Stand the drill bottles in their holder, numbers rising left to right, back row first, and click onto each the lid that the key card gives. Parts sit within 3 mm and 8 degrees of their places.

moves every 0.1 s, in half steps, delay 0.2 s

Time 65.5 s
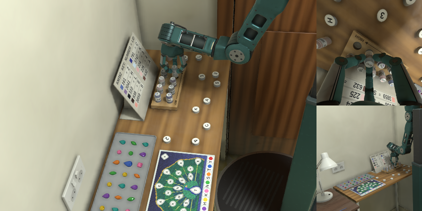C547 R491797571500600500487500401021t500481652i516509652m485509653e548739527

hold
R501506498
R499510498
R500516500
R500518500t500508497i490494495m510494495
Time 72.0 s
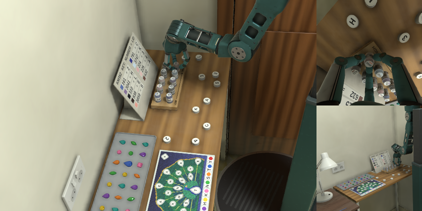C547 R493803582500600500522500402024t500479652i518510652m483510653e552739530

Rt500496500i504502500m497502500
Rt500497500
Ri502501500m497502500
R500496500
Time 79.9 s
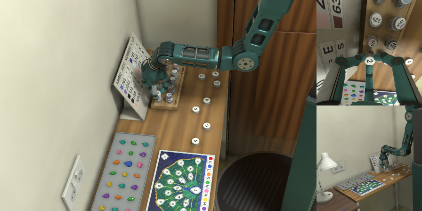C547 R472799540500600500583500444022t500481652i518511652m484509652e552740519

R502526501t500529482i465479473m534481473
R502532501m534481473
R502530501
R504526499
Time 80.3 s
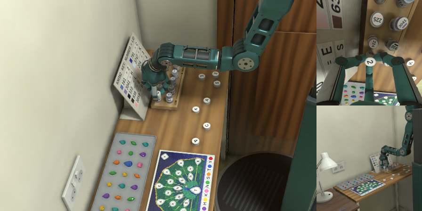C547 R472801540499600501583501444020t500484650i519511651m485508650e551740519

R504512499
R504496501
R502488501
R502484499
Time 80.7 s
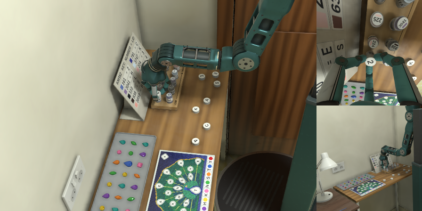C547 R472800540500600500583500444020t500484650i519511651m485508650e552740519

R502486499
hold
hold
hold
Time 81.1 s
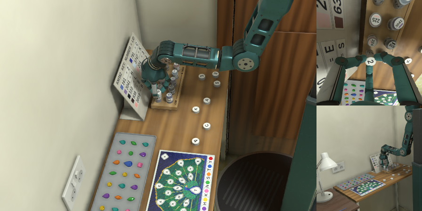C547 R472798540500600500583500444020t500484650i519511652m485508650e552740519

hold
hold
hold
R499498502
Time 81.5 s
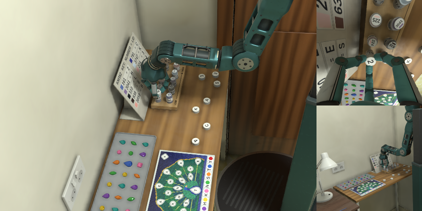C547 R472798540500600500583500444020t500484650i519511652m485508650e552740519

hold
hold
hold
R500508500t500514493i479488489m519489489
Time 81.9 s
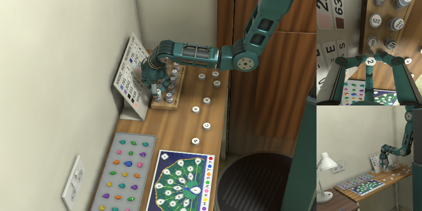C547 R472798540500600500583500444020t500484650i519511652m485508650e552740519

R500512500t500499500i499500500m501500500
R502510501i501500500m499500500
Rt500499500i501501500m499500500
R500500500t500499499i501501499m499500499
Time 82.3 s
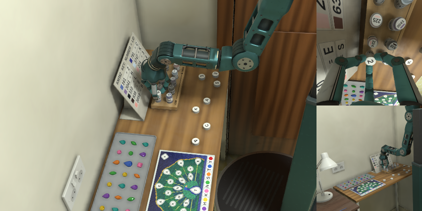C547 R472799540500600500583500444024t500482651i521512653m484509651e552740519

Rt500498499i501501499m499501499
R500498500t500493500i504502499m495503500
R500490500t500493501i503502500m494504501
R504472501500502500500t500494502i502501501m495503502
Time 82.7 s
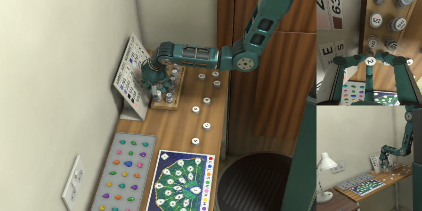C547 R472799540500600500583500444029t500479650i522513652m482511650e552740519

R509460505500508500500i500500501
R523470515500520500500m498501501
R534486525500532500500
R539498529500536500500
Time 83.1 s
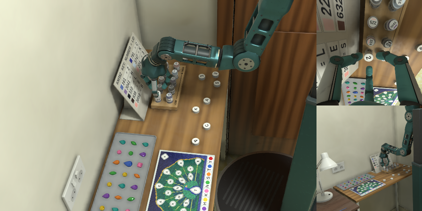C547 R474793542500600500579500438039t500473652i524514652m477513652e553741519

R539500529500536500500
R539500529501538498500
R540500527501538498500
R538500526500536500500
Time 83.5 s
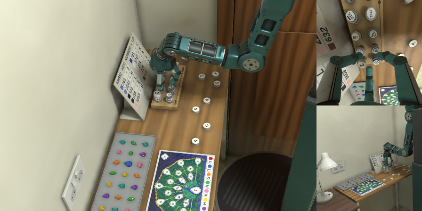C547 R483792548500600500559500419039t500473652i524514652m476514652e557742519

R538500526500536500500
R538500528501536498500
R538500528501536498500
R538500526500536500500
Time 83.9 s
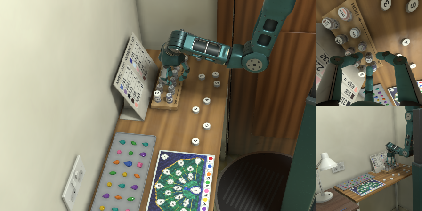C547 R490792553499600500537500407039t500473652i524514652m476514652e560742519

R537500524500536500500
R536500525501538498500
R536500525501538498500
R536502525500536500500
